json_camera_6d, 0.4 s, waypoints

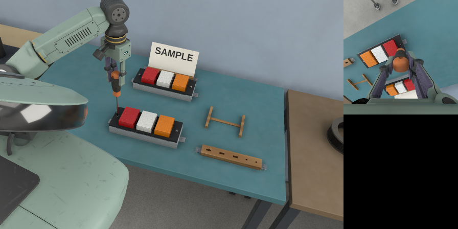R -186 -124 1060, -10 71 70, -79 -48 38, 31. Base. Camera 894, 10 -71 -70
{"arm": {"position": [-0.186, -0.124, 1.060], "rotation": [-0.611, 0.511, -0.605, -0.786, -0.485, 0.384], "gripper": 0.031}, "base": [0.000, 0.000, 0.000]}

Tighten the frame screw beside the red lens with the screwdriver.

{"arm": {"position": [-0.189, -0.127, 1.057], "rotation": [0.116, 0.705, -0.700, -0.989, 0.014, -0.149], "gripper": 0.000}, "base": [0.000, 0.000, 0.000]}
